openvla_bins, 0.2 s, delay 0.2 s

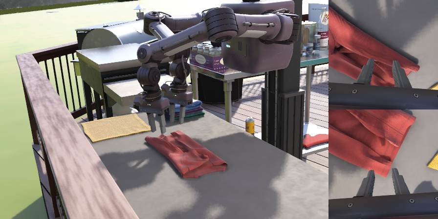R 51 43 1535, -5 97 25, -82 -18 54, 33. L -22 74 1409, 16 93 33, -79 -8 60, 36. Base. Camera 1375, -7 -95 -30

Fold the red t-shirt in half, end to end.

129 131 129 127 137 130 78 121 130 141 131 142 131 83 128 128 128
